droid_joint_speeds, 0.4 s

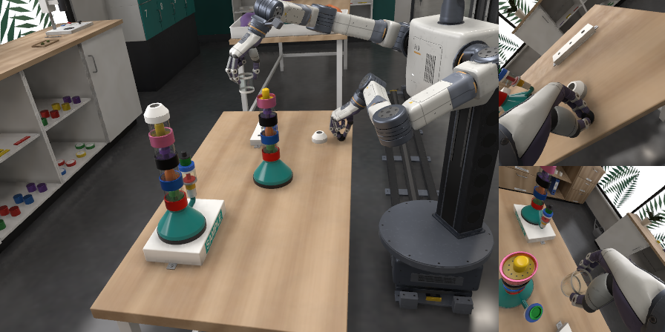R joints 109 11 -88 50 -99 75 -148, 739 -63 330, 0 0 -100, 99 13 0, 43, tips 15 18 124, 24 75 125, 6 76 125, -10 43 56, -22 42 51. L joints 72 8 -95 119 34 -88 84, 378 -117 28, -1 -1 -100, -89 46 0, 6, tips 15 -36 124, 23 -57 126, 6 -57 126, -10 -41 57, -22 -42 51. Torso joints 543. Camera 1014 1243 756, -17 -85 -49, -96 24 -10

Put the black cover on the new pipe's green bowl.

[0.20, -0.40, 0.07, -0.30, 0.08, 0.17, 0.00, 0.71, 0.000, 0.000, 0.000, 0.000, 0.000, 0.000, 0.000, 0.000, 0.000, 0.000, 0.000, 0.000, 0.000, 0.000, 0.000, 0.00, 0.00, 0.00, 0.00, 0.00, 0.00, 0.00, 1.00, 0.000, 0.000, 0.000, 0.000, 0.000, 0.000, 0.000, 0.000, 0.000, 0.001, -0.004, -0.002, 0.000, 0.000, 0.000, 0.000]
